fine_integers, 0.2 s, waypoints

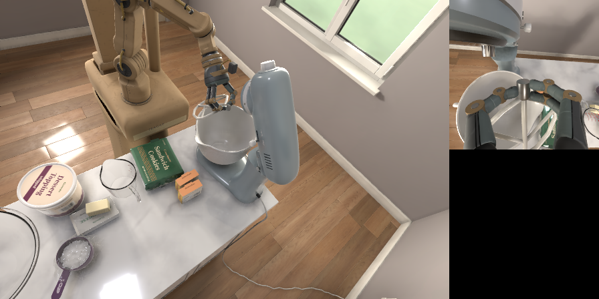R 431 126 1228, 75 -5 -66, 5 -99 13, 13, tips 0 -14 108, 10 13 110, -10 14 109. Camera 753 -235 1707, -36 46 -81, 59 78 19
43147,12572,122847,27671,1480,12486,1302,0,-1424,10771,967,1282,10995,-967,1355,10931

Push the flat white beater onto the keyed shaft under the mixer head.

42160,15837,122515,27581,56,12625,26,0,618,9149,967,-1106,9302,-967,16,10079
